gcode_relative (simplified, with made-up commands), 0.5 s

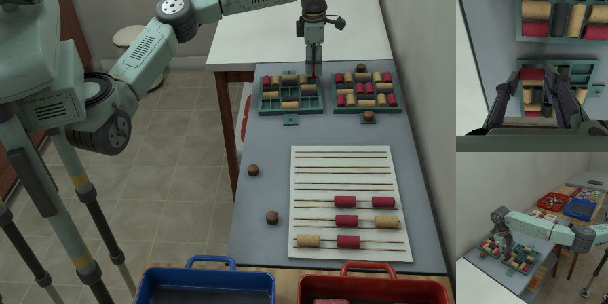R 827 210 68, 0 0 -100, -33 -94 -1, 44. Base. Camera 372 -874 795, 12 74 -66, 96 -25 -11

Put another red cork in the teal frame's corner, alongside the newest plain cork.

G91 G1 X-0.8 Y-1.5 Z-13.1 A0.0 B0.0 C0.0 S39.7
